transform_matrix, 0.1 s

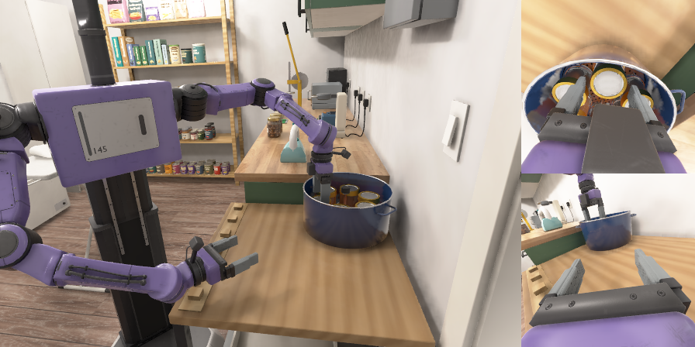R 434 178 101, 3 100 0, 100 -3 -1, 92. L 389 530 135, 0 0 -100, -85 52 0, 79. Base. Camera 1022 -178 586, -75 55 -36, 60 80 -5
right matrix: 0.006 1.000 0.028 0.434 0.003 -0.028 1.000 0.178 1.000 -0.005 -0.004 0.101; gripper: 0.092
left matrix: -0.521 -0.853 0.000 0.389 -0.853 0.521 0.005 0.530 -0.004 0.002 -1.000 0.135; gripper: 0.079
base: 0.000 0.000 0.000

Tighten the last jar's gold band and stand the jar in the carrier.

right matrix: 0.005 1.000 0.028 0.434 0.002 -0.028 1.000 0.169 1.000 -0.005 -0.002 0.119
left matrix: -0.403 -0.915 -0.003 0.405 -0.915 0.403 0.001 0.504 0.000 0.004 -1.000 0.191
